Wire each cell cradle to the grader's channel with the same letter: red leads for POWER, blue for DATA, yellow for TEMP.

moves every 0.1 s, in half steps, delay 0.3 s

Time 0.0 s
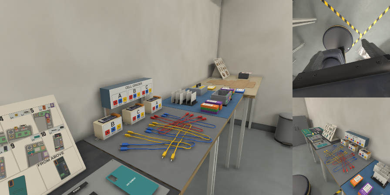C516 R639522354500600500596500530110e616445274

hold
B502498503
B508494509
B517488518
B525482528
B532478536
B539473543
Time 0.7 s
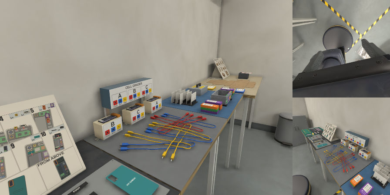C516 R638522356500600500595500531110e616445276

B545469549
B550466556
B552465558
B556463562
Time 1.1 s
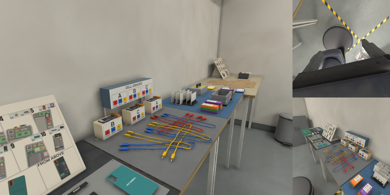C516 R632522375500600500591500542110e620445291

B556463561
B555464560
B553465559
B550466556
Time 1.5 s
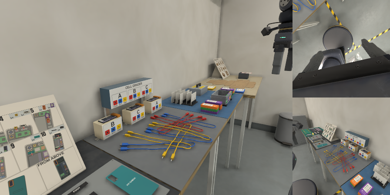C516 R620522403500600500581500558110e623445317

B546468552
B541472546
B535477539
B527481530
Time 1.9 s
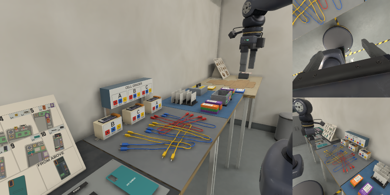C516 R603522427500600500570500571110e621445344

B519486521
B510492512
hold
hold
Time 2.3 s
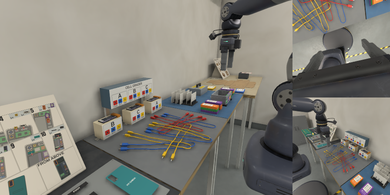C516 R590522441500600500562500579110e617445361

hold
hold
hold
R500502500
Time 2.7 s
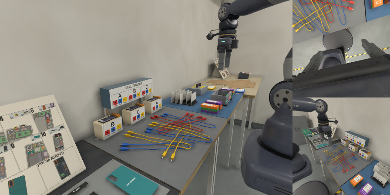C516 R589522442500600500561500579110e616445364

R500512500e500514500
R500528500e500530500
R500544500e500540500
R501552501e500542503
R501550501e499542501
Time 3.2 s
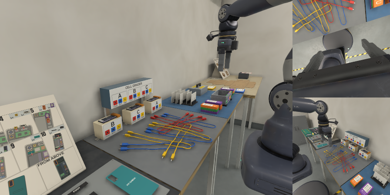C516 R589524442500600500561500579110e616446364

R500542500e500542500
R500538500e501540499
R500538500e500540500
R500534500e501540499
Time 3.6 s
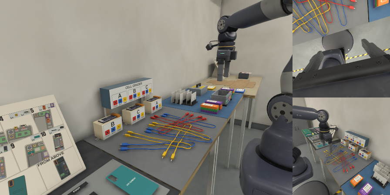C516 R589535442500600500561500579110e616455365

R500520500e502536496
hold
hold
hold
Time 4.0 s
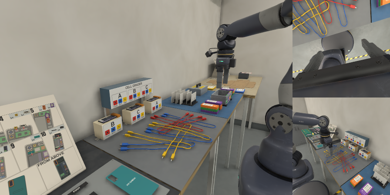C516 R588543442500600500561500579110e616464364

hold
hold
R480502502504492504460
R456504505507484510460
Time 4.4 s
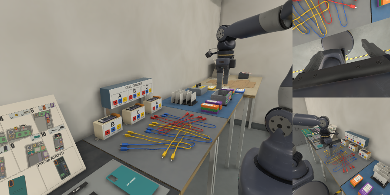C516 R589543442500600500561500579110e616466364

R437502506509478516460
R426502508510474520460
R419502506512472522460
R419502506510472523460
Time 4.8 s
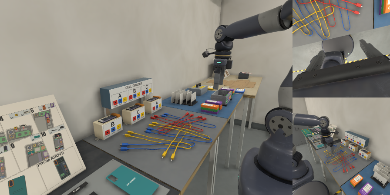C516 R582543443495600503554500584096e616466364

R421502505508472523460
R421502505508472523460
R421500505506472524466
R422500504505474526500
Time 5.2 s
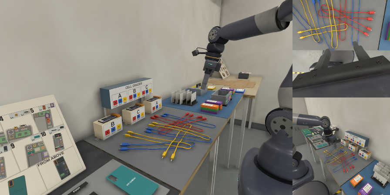C516 R565544444478597509536500593060e616466366

R419500504503472524500
R421500502503472524500
R436500502502478520500
R452500501501482516500
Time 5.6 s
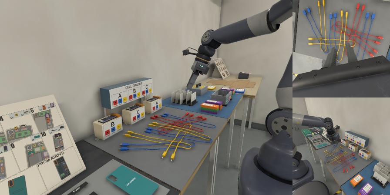C516 R547544445460591506516500599024e613466372

R473500500
R493498501498498504500
R503498500500500503500
hold
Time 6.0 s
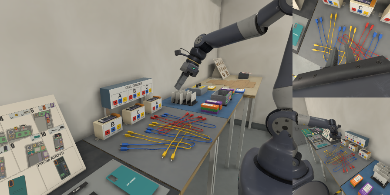C516 R534544446448585500500500600021e609466378

hold
R486508508499506499494
R467518517500514497500
R449528525500520494500
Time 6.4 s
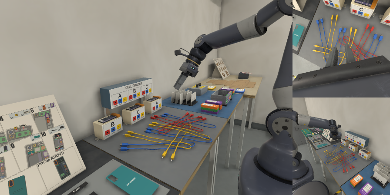C516 R534544446447585500500500600021e608467379

R441534530500524494500
R444536530500526494500
R449538528499524496500
R454540524499522496500
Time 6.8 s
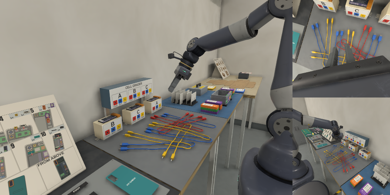C516 R526549450450586505511500599021e604467383

R457546524499524496500
R461550522500524497500
R467552520500522497500
R472554514499522496500
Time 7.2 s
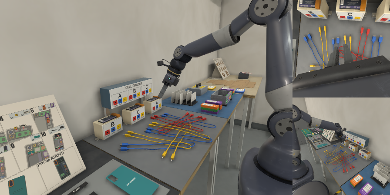C516 R514558456455588513529500596015e595470391

R477556513499520496500
R480560510499518496500
R484564509500514497500
R490566507
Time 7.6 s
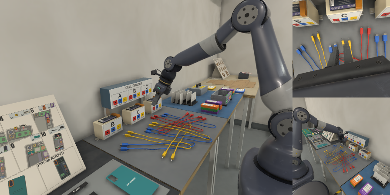C516 R507570460461590520545500589015e585475398

R494566503
R497556503
R499540501
R503520500
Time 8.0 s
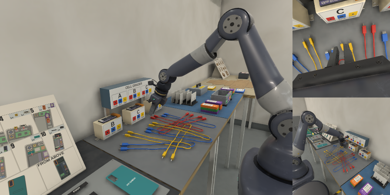C516 R504584462464591523552499585015e576480403

R501506499
hold
hold
R503498500
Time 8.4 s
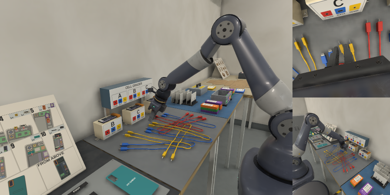C516 R503592463464591523552499586015e572484406

hold
R503498500
R504496499
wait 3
R501514499499488501500
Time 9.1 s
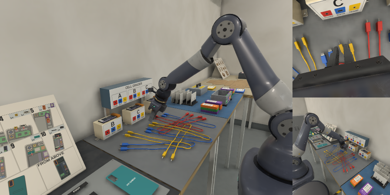C516 R503592462464591523552499586015e573484406

R500530497499476501500
R500536497500480500500
R500534497500488500500
R501522499
hold
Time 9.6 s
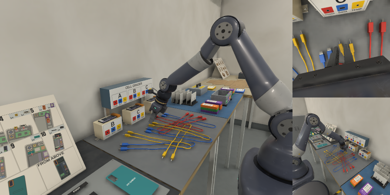C516 R503595462462591519544500590015e572485408

hold
R503498500500500500485
hold
hold
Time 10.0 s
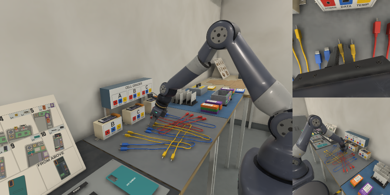C516 R503600462461591517539500592015e570487411

hold
R500496500
R500480500500502500500
R501464499500504500500
R503454503500508500500
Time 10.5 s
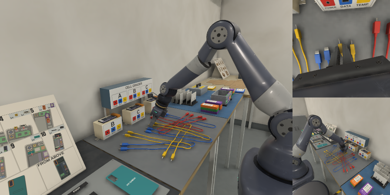C516 R503600462461591517539500592010e570487411

R500454508500510500500
R496462517500510500500
R496472525500510500500
R496484537500512500500
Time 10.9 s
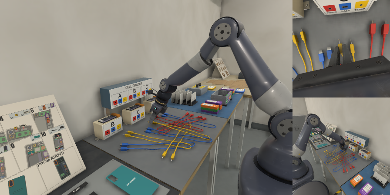C516 R503594462462591518542500591010e572485408

R492490545500514500500
R488496552501514501500
R488502552501516501500
R488512546500514500500
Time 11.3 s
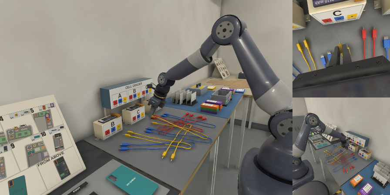C516 R502588468464591521550500587010e573484408

R490518536500512500500
R490524525
R492524515501502501500
R495516507
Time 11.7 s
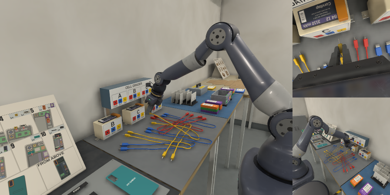C516 R499588479466591524559500581010e570489414

hold
hold
hold
hold
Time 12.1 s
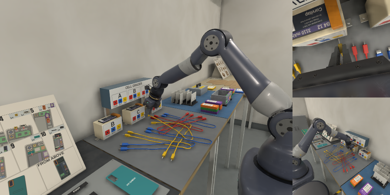C516 R498594483467591526561500579010e567493417

hold
hold
R501498499
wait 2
R499498501
R494498505
R491498508
R488498511
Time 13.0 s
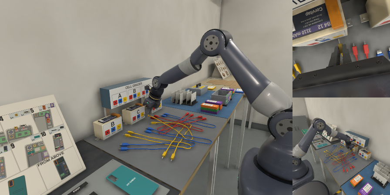C516 R497593483466591526561500579010e567493417

R481498515
R475498517
R475498517
R475498520
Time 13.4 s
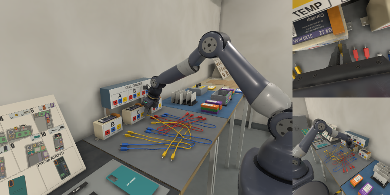C516 R495593485467591526561500579010e565495418

R477498519504500504500
hold
hold
R478498517
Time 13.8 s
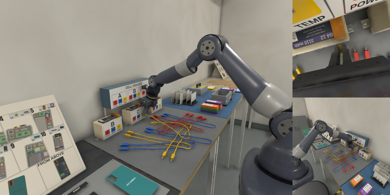C516 R494593486469592524561500579010e564498419

R485498511
R496498504
R499498501
R499496501
hold
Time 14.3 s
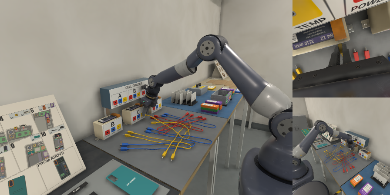C516 R494593486469592525561500579010e564498419

hold
R499496501501500501511
hold
hold
hold
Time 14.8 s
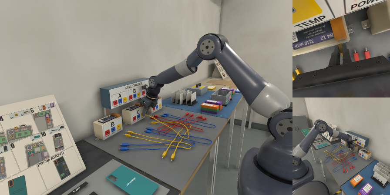C516 R494594486467591526561500579010e564497419

R504492496
R510476491
R516468479
R517472468
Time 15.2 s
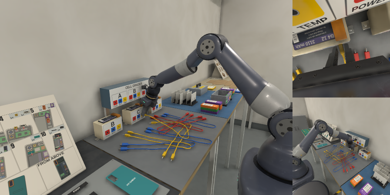C516 R493593486467591526561500579021e564497419

R515482451500498500500
R516492431
R518498416500496500500
R519502409500496500500
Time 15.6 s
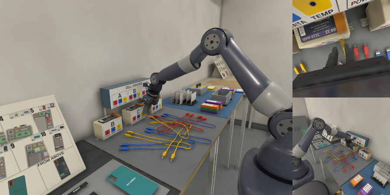C516 R496588482467591526561500579021e567492415

R518504416499496501500
R513508428
R511516447500498500500
R509522465
